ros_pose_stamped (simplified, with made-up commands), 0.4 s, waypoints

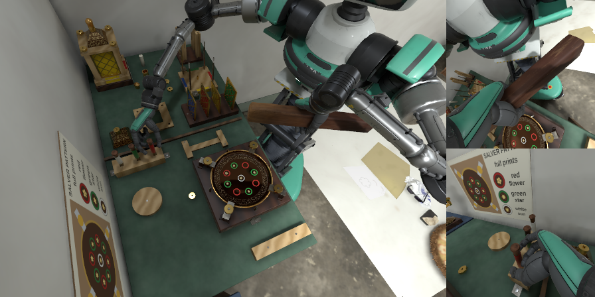R 611 -243 91, 13 68 -72, 98 -20 -1, 21, tips 18 22 124, 21 75 125, 6 40 110, -10 38 59, -21 38 55. L 303 126 287, 22 20 -96, 79 54 29, 0, tips 17 -53 119, 21 -62 124, 4 -55 123, -12 -55 120, -27 -64 109. Base. Camera 755 188 805, -40 -31 -86, -71 70 8
right_pose: {position: {x: 0.6107, y: -0.2427, z: 0.0905}, orientation: {x: -0.720, y: -0.584, z: -0.288, w: 0.242}}
right_gripper: {position: 0.0209}
right_thumb: {thumb_x: 0.0177, thumb_y: 0.0219, thumb_z: 0.1244}
right_index: {index_x: 0.0210, index_y: 0.0752, index_z: 0.1255}
right_middle: {middle_x: 0.0056, middle_y: 0.0402, middle_z: 0.1096}
right_ring: {ring_x: -0.0099, ring_y: 0.0376, ring_z: 0.0591}
right_little: {little_x: -0.0211, little_y: 0.0381, little_z: 0.0546}
left_pose: {position: {x: 0.3032, y: 0.1260, z: 0.2872}, orientation: {x: 0.458, y: 0.876, z: 0.141, w: 0.049}}
left_gripper: {position: 0.0000}
left_thumb: {thumb_x: 0.0173, thumb_y: -0.0529, thumb_z: 0.1191}
left_index: {index_x: 0.0206, index_y: -0.0617, index_z: 0.1244}
left_middle: {middle_x: 0.0040, middle_y: -0.0550, middle_z: 0.1227}
left_ring: {ring_x: -0.0124, ring_y: -0.0551, ring_z: 0.1200}
left_little: {little_x: -0.0273, little_y: -0.0642, little_z: 0.1092}
base: {forward: 0.0000, left: 0.0000, turn_left: 0.000}

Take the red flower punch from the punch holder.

right_pose: {position: {x: 0.6105, y: -0.2429, z: 0.0907}, orientation: {x: -0.720, y: -0.584, z: -0.288, w: 0.241}}
right_gripper: {position: 0.0034}
right_thumb: {thumb_x: 0.0167, thumb_y: 0.0349, thumb_z: 0.1244}
right_index: {index_x: 0.0220, index_y: 0.0622, index_z: 0.1225}
right_middle: {middle_x: 0.0056, middle_y: 0.0404, middle_z: 0.1097}
right_ring: {ring_x: -0.0100, ring_y: 0.0375, ring_z: 0.0588}
right_little: {little_x: -0.0211, little_y: 0.0384, little_z: 0.0556}
left_pose: {position: {x: 0.3029, y: 0.1257, z: 0.2884}, orientation: {x: 0.458, y: 0.876, z: 0.140, w: 0.050}}
left_thumb: {thumb_x: 0.0197, thumb_y: -0.0680, thumb_z: 0.1110}
left_index: {index_x: 0.0201, index_y: -0.0487, index_z: 0.1204}
left_middle: {middle_x: 0.0040, middle_y: -0.0546, middle_z: 0.1225}
left_little: {little_x: -0.0273, little_y: -0.0622, little_z: 0.1084}
base: {forward: 0.0002, left: 0.0001, turn_left: 0.000}
